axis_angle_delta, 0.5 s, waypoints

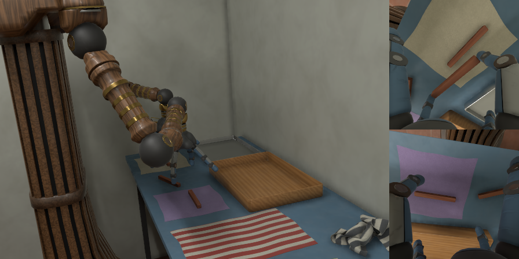R 399 -97 113, 0 0 -100, 57 82 0, 186, tips 0 -102 179, 146 0 157, 0 103 179, -146 0 158. L 418 299 89, 0 0 -100, 3 100 0, 157, tips 0 85 182, 144 0 159, 0 -92 182, -146 0 157. Base. Camera 98 -1669 725, 22 94 -26, 97 -25 -8

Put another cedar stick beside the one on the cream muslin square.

right position: -1.8 6.6 0.2; rotation: 0.00 0.01 1.00 32.7; gripper: 18.6; thumb: 0.0 -0.1 0.0; index: 0.0 0.0 0.0; middle: 0.0 -0.1 0.1; ring: 0.1 0.0 0.1
left position: -3.8 7.1 -1.1; rotation: 0.20 0.01 0.98 1.4; gripper: 14.3; thumb: 0.0 -0.2 0.0; index: 0.2 0.0 -0.2; middle: 0.0 0.3 0.1; ring: -0.2 0.0 -0.2
